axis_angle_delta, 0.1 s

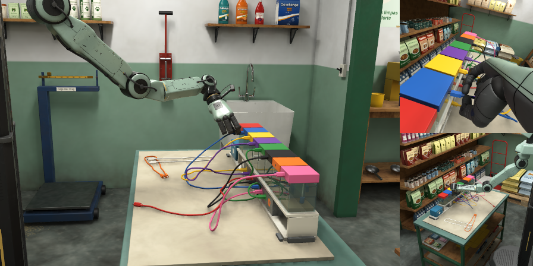R 770 -21 192, 37 -19 -91, -31 -95 7, 0, tips 21 44 129, 30 62 132, 8 53 84, -14 49 74. Base. Camera 32 -1440 595, 37 90 -24, 93 -37 2

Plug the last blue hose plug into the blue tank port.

position: 1.7 0.3 0.4; rotation: 0.11 -0.43 0.90 0.5; thumb: 0.3 1.0 -0.5; index: -0.3 -1.0 -0.6; middle: 0.0 0.0 0.0; ring: 0.0 0.0 -0.1
base: 0.0 0.0 0.0
